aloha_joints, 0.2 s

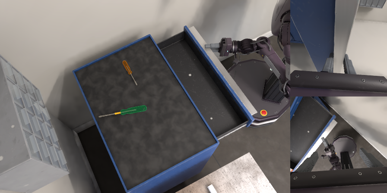R joints 152 -14 -122 65 -84 73 154, 438 73 1229, 0 0 -100, 0 -100 0, 110. L joints -26 22 -47 123 68 5 -92, 411 189 916, 95 30 0, 0 0 100, 24. Torso joints 702. Camera 357 1026 2159, 21 -35 -91, -94 -31 -10
[-0.450, 0.388, -0.820, 2.155, 1.185, 0.082, -1.610, 0.22, 2.649, -0.241, -2.125, 1.140, -1.465, 1.272, 2.687, 1.00, 0.702]

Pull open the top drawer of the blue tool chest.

[-0.451, 0.384, -0.826, 2.155, 1.183, 0.082, -1.612, 0.00, 2.649, -0.240, -2.124, 1.141, -1.465, 1.272, 2.687, 1.00, 0.702]
